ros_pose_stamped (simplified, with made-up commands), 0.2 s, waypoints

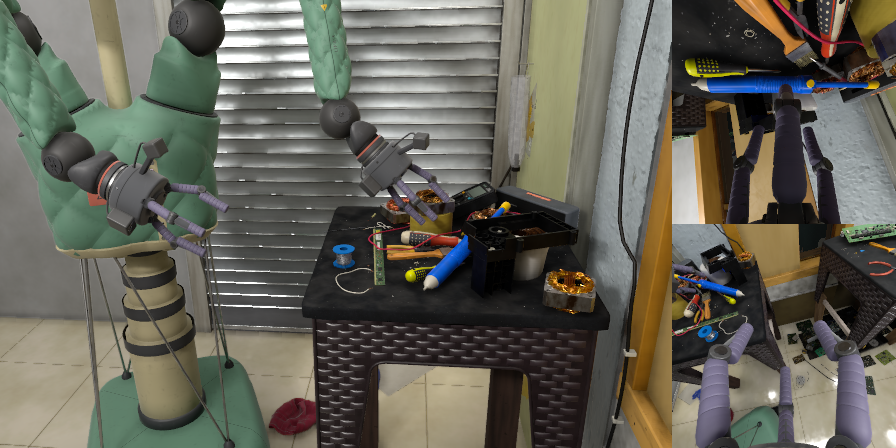R 494 109 162, 45 77 -44, 88 -33 34, 76. L 405 527 107, 39 60 -70, -89 44 -12, 59. Camera 1351 57 495, -89 27 -37, 30 95 -3
right_pose: {position: {x: 0.4936, y: 0.1089, z: 0.1624}, orientation: {x: -0.642, y: -0.555, z: -0.501, w: 0.171}}
right_gripper: {position: 0.0763}
left_pose: {position: {x: 0.4046, y: 0.5268, z: 0.1072}, orientation: {x: -0.503, y: 0.771, z: 0.157, w: 0.357}}
left_gripper: {position: 0.0594}

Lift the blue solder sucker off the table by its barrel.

right_pose: {position: {x: 0.4944, y: 0.1094, z: 0.1625}, orientation: {x: -0.642, y: -0.555, z: -0.501, w: 0.171}}
left_pose: {position: {x: 0.4128, y: 0.5383, z: 0.0872}, orientation: {x: -0.490, y: 0.769, z: 0.162, w: 0.378}}
